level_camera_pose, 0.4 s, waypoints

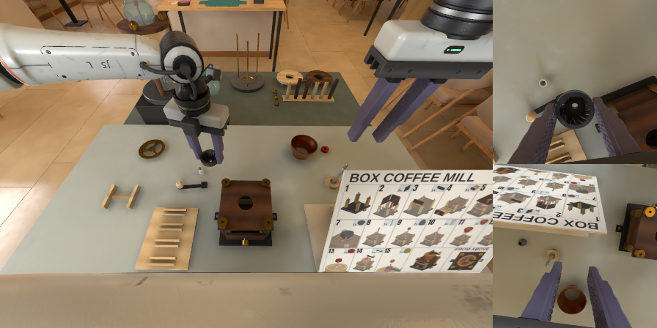R 229 234 239, 0 100 0, -100 0 3, 38. L -105 388 305, 0 100 0, 97 0 -26, 53. Base. Head 0 54. Camera 538, 0 81 58, 100 0 0
R557558310500600500400500503038 L474597326500600500597500474053 B500500500 E500500

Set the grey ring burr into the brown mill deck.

L488592309500600500596500474043
